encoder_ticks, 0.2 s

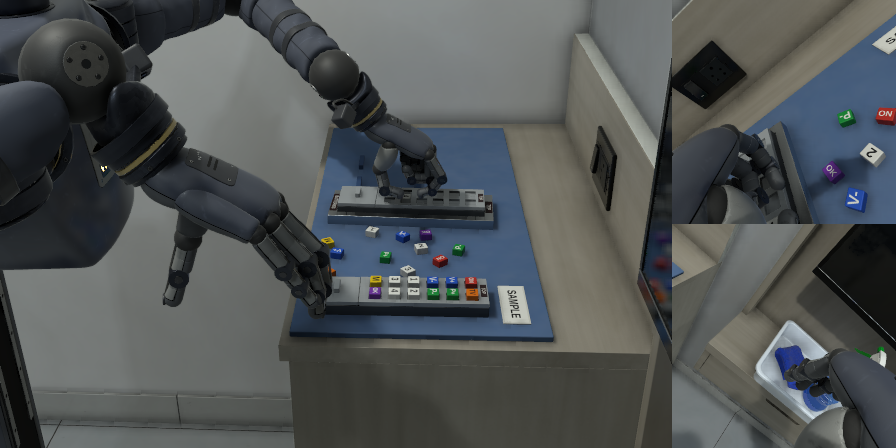R joints 102 104 -63 144 -85 86 -139, 318 -347 261, 0 0 -100, 100 0 0, 96, tips 15 -12 123, 21 106 124, 4 106 125, -13 107 122, -28 104 102. L joints 90 64 -106 124 43 -59 72, 502 236 54, 4 -1 -100, -100 8 -4, 8, tips 17 -31 107, 18 -64 107, 6 -43 73, -10 -40 63, -21 -40 57. Torso joints 612. Base. Camera 403 -959 643, -1 89 -47, 100 0 -3
3204,3233,1328,3683,1083,3031,465,96,15,-12,123,21,106,124,4,106,125,-13,107,122,-28,104,102,3073,2780,837,3464,2533,1379,2867,8,17,-31,107,18,-64,107,6,-43,73,-10,-40,63,-21,-40,57,612,0,0,2048

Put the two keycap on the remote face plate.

3200,3242,1319,3690,1075,3019,463,96,15,-12,123,21,106,124,4,106,125,-13,107,122,-28,104,102,3048,2684,850,3457,2493,1284,2999,12,18,-28,106,18,-66,107,7,-43,74,-10,-40,64,-21,-40,58,617,0,0,2048
